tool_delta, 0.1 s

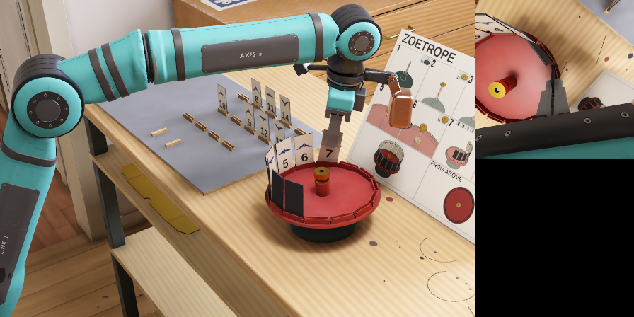R 123 759 1345, -19 98 3, 17 0 99, 1. Camera 888, -4 51 86, 100 8 0

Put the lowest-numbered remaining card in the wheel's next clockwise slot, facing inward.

R507500503500485502499
